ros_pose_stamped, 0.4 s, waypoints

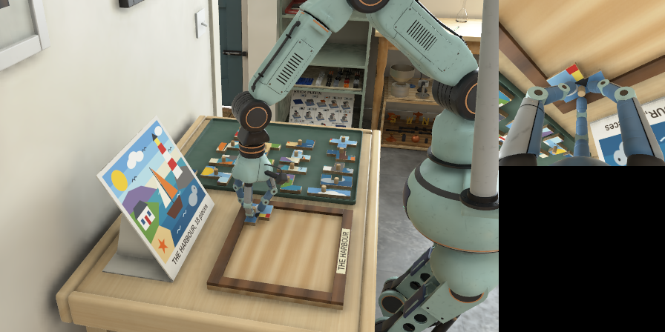R 406 299 36, -1 -1 -100, 78 63 -1, 22, tips 0 -19 146, 17 10 146, -16 9 146. Base. Camera 8 1284 729, 33 -81 -48, -93 -38 -1
pose: {position: {x: 0.4061, y: 0.2992, z: 0.0356}, orientation: {x: -0.431, y: -0.902, z: 0.005, w: 0.001}}
gripper: {position: 0.0222}
thumb: {thumb_x: 0.0000, thumb_y: -0.0189, thumb_z: 0.1462}
index: {index_x: 0.0171, index_y: 0.0095, index_z: 0.1462}
middle: {middle_x: -0.0165, middle_y: 0.0091, middle_z: 0.1464}
base: {forward: 0.0000, left: 0.0000, turn_left: 0.000}

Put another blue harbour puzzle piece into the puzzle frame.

pose: {position: {x: 0.4052, y: 0.2866, z: 0.0647}, orientation: {x: -0.415, y: -0.910, z: -0.002, w: 0.001}}
gripper: {position: 0.0220}
thumb: {thumb_x: 0.0000, thumb_y: -0.0187, thumb_z: 0.1461}
index: {index_x: 0.0170, index_y: 0.0092, index_z: 0.1462}
middle: {middle_x: -0.0168, middle_y: 0.0090, middle_z: 0.1463}
base: {forward: -0.0002, left: -0.0001, turn_left: 0.000}
